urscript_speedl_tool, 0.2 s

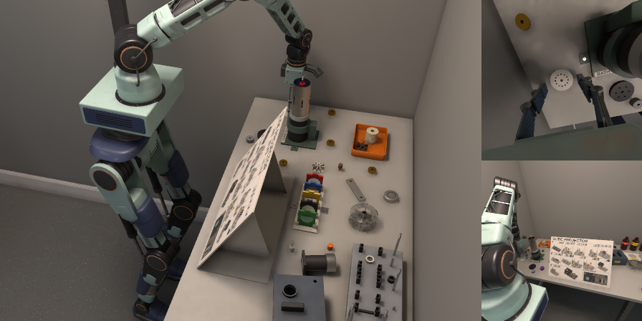R 187 1069 1497, 0 100 1, -25 1 -97, 73. Base. Camera 1109, 0 66 75, 100 0 0

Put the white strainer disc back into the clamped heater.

speedl(in_tool([-0.002, 0.001, 0.045, 0.00, 0.00, 0.00]), a=5)
rq_move(121)
set_base([0.000, 0.000, 0.00])
